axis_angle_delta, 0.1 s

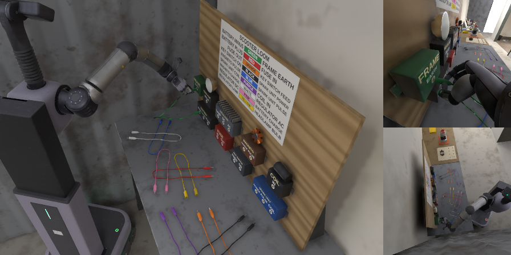R 501 -511 194, 35 -63 -69, -87 -49 0, 1, tips 13 28 91, 15 47 93, 5 38 52, -9 37 46. Base. Camera -785 -793 1062, 74 17 -65, 22 -98 0

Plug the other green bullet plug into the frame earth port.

position: 0.6 -0.6 0.0; rotation: -0.88 -0.46 0.07 0.7; gripper: 0.0; thumb: 0.4 2.1 -1.3; index: 0.5 -2.0 -1.6; middle: 0.0 0.0 0.0; ring: 0.0 0.0 0.0
